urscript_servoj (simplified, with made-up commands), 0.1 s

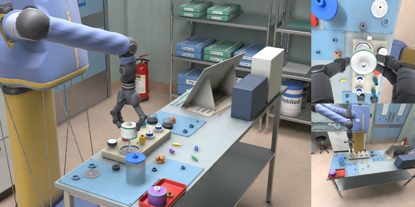R joints 110 41 -120 118 -69 6 -16, 668 -218 129, -1 0 -100, -100 0 1, 63, tips 0 -43 171, 15 42 172, -15 43 174. Torso joints 794. Base. Camera 1766 -1876 1052, -46 80 -38, 87 50 0
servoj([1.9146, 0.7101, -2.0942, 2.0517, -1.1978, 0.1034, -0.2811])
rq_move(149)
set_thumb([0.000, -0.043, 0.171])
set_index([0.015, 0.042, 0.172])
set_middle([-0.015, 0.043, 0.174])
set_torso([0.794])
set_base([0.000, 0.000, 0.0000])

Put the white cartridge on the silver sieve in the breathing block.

servoj([1.8784, 0.7057, -2.1065, 2.0427, -1.1754, 0.0648, -0.2863])
rq_move(174)
set_thumb([0.000, -0.032, 0.169])
set_index([0.015, 0.034, 0.170])
set_middle([-0.015, 0.034, 0.172])
set_base([0.000, 0.000, -0.0004])
